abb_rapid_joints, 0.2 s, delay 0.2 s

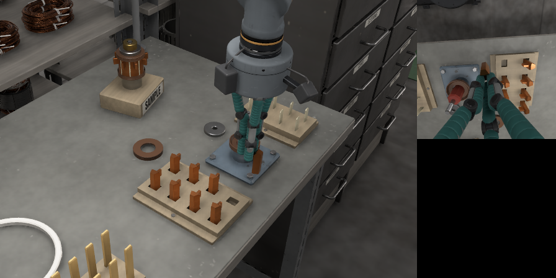R joints -30 11 28 112 -12 47 -27, 522 188 102, 0 1 -100, -55 84 0, 6. Torso joints 736. Camera 247 849 689, 37 -69 -62, -86 -50 4
MoveAbsJ [-29.6,11.1,27.5,111.9,-11.9,46.9,-27.2], vmax, fine, tool0;
g_MoveTo 6.4;
Set_torso [735.6];

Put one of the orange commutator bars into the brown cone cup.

MoveAbsJ [-20.8,0.3,26.9,113.2,-11.7,46.3,-74.0], vmax, fine, tool0;
g_MoveTo 0.0;
